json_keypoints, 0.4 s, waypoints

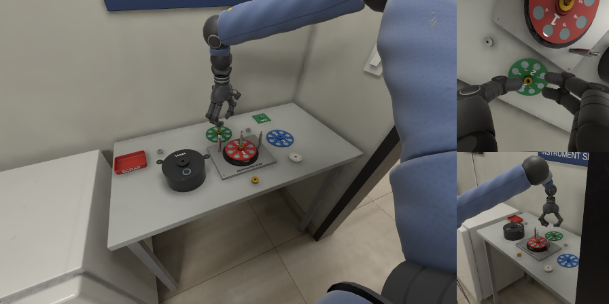R 837 -165 104, 1 -1 -100, -62 78 -1, 35, tips 0 -30 159, 15 29 160, -15 28 160. Base. Head -13 43. Camera 138 -24 569, 71 -17 -68, -23 -97 0
{"arm": {"points": [835.7, -164.5, 224.2, 853.8, -186.9, 104.4, 819.3, -143.6, 104.0], "thumb": [0.0, -29.7, 158.6], "index": [15.2, 28.6, 160.2], "middle": [-15.2, 27.6, 159.7]}, "base": [0.0, 0.0, 0.000], "head": [-0.235, 0.742]}

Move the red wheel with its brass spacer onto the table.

{"arm": {"points": [736.0, -199.3, 323.8, 752.9, -221.8, 203.9, 718.4, -178.5, 203.7], "thumb": [0.0, -29.6, 158.9], "index": [15.2, 28.6, 159.7], "middle": [-15.2, 27.8, 159.6]}, "base": [0.0, 0.1, 0.000]}
